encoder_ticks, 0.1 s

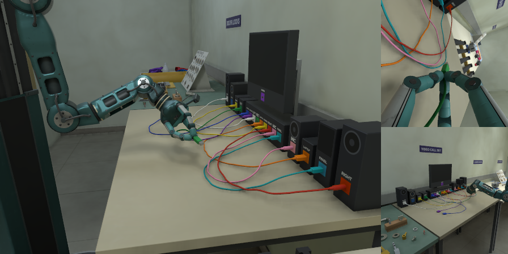R joints -37 -1 113 -30 -71 116, 492 74 936, 66 -64 -39, -43 -75 51, 2, tips 0 -11 154, 7 4 154, -8 4 153. Torso joints 698. Base. Camera 694 -684 1210, -25 92 -30, 97 25 -3
1631,2039,3339,1702,1246,3371,2,0,-11,154,7,4,154,-8,4,153,698,0,0,2048

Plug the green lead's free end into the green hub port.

1640,2025,3363,1779,1283,3257,0,0,-7,152,1,1,151,-7,4,153,698,0,0,2048
